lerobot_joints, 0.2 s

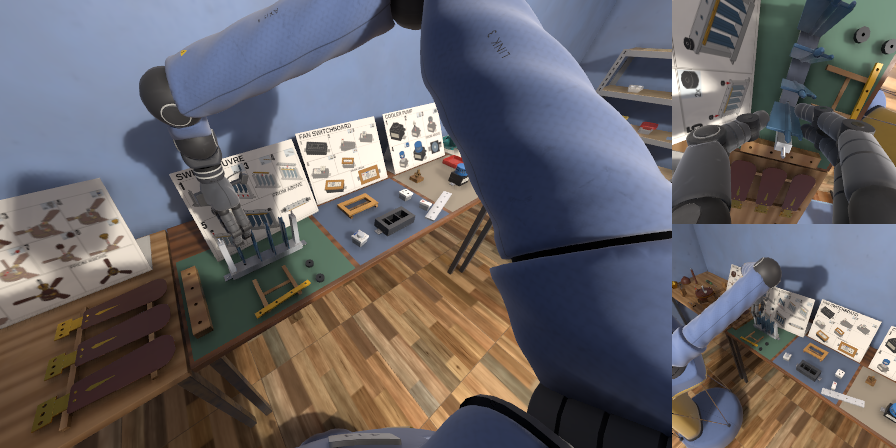R joints 121 5 -111 104 -65 25 -25, 654 155 150, 0 0 -100, -82 -57 0, 37, tips 0 -31 177, 15 23 177, -15 33 178. Torso joints 566. Base. Camera 138 -21 589, 73 -17 -66, -23 -97 0
{"j1.pos": 121.0, "j2.pos": 4.8, "j3.pos": -111.1, "j4.pos": 104.2, "j5.pos": -64.9, "j6.pos": 25.3, "j7.pos": -25.5, "grip.pos": 24, "thumb_x.pos": 0.0, "thumb_y.pos": -30.9, "thumb_z.pos": 176.8, "index_x.pos": 15.2, "index_y.pos": 23.0, "index_z.pos": 176.6, "middle_x.pos": -15.2, "middle_y.pos": 33.3, "middle_z.pos": 178.3, "t1.pos": 565.6, "forward.pos": 0.0, "left.pos": 0.0, "turn_left.pos": 0.0}

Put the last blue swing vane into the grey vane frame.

{"j1.pos": 120.7, "j2.pos": 4.9, "j3.pos": -111.1, "j4.pos": 104.6, "j5.pos": -64.8, "j6.pos": 24.9, "j7.pos": -25.2, "grip.pos": 14, "thumb_x.pos": 0.0, "thumb_y.pos": -24.9, "thumb_z.pos": 175.2, "index_x.pos": 15.2, "index_y.pos": 23.1, "index_z.pos": 176.6, "middle_x.pos": -15.2, "middle_y.pos": 23.3, "middle_z.pos": 176.1, "t1.pos": 565.6, "forward.pos": 0.0, "left.pos": -0.1, "turn_left.pos": 0.0}
